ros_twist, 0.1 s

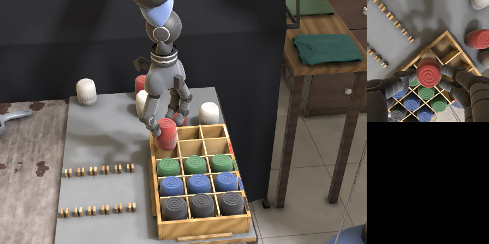R 503 -576 172, 0 -1 -100, -100 4 0, 45, tips 0 -34 177, 15 34 178, -15 34 178. Camera 1306 69 972, -64 -47 -61, -59 81 -1

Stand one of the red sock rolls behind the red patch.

twist: {linear: {x: 0.015, y: -0.003, z: -0.065}, angular: {x: 0.00, y: 0.00, z: 0.00}}
gripper: {position: 0.030}
thumb: {thumb_x: 0.000, thumb_y: 0.000, thumb_z: 0.000}
index: {index_x: 0.000, index_y: 0.000, index_z: 0.000}
middle: {middle_x: 0.000, middle_y: 0.000, middle_z: 0.000}
